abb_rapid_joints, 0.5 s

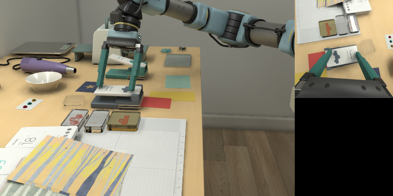R joints 111 97 109 105 106 -86 -35, 480 -539 56, 44 26 -86, 50 -87 -1, 80. Torso joints 509. Camera 938 194 374, -56 -73 -38, -79 61 -1
MoveAbsJ [111.4,96.9,109.1,105.1,106.4,-85.8,-34.9], vmax, fine, tool0;
g_MoveTo 79.7;
Set_torso [508.6];

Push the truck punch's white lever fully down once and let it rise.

MoveAbsJ [114.6,98.8,111.1,111.4,101.6,-82.1,-35.3], vmax, fine, tool0;
g_MoveTo 80.0;
Set_torso [507.1];
